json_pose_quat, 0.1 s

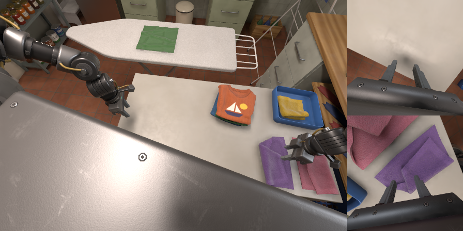R 422 -394 857, 2 7 -100, -98 22 0, 47. L 346 359 881, 8 -16 -98, -88 -48 0, 44. Base. Camera 108 22 1530, 41 16 -90, 36 -93 0
{"right": {"position": [0.422, -0.394, 0.857], "rotation": [0.028, -0.625, 0.780, 0.021], "gripper": 0.047}, "left": {"position": [0.346, 0.359, 0.881], "rotation": [0.047, 0.858, -0.506, 0.075], "gripper": 0.044}, "base": [0.000, 0.000, 0.000]}

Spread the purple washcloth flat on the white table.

{"right": {"rotation": [0.026, -0.623, 0.781, 0.022]}, "left": {"position": [0.346, 0.360, 0.881]}}
